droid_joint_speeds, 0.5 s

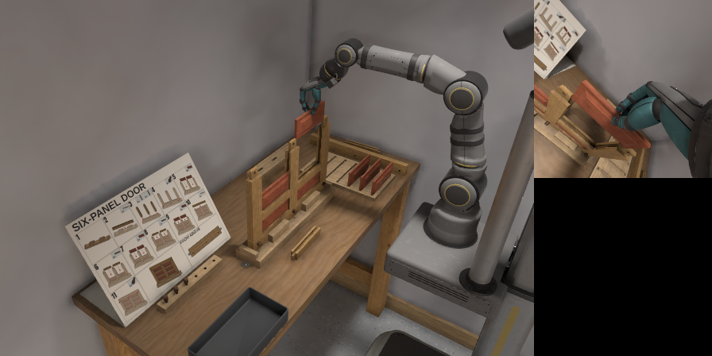R joints 0 4 3 84 0 56 2, 521 45 372, -3 3 -100, 100 4 -3, 4, tips 12 30 105, 17 47 105, 3 47 104. Torso joints 589. Base. Camera -109 1132 979, 49 -67 -56, -81 -59 0

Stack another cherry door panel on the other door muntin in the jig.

[0.00, -0.01, 0.00, 0.16, 0.01, -0.15, -0.01, 1.00, 0.000, 0.000, 0.000, 0.000, 0.000, 0.000, 0.000, 0.000, 0.000, 0.000, 0.000, 0.000, 0.000]
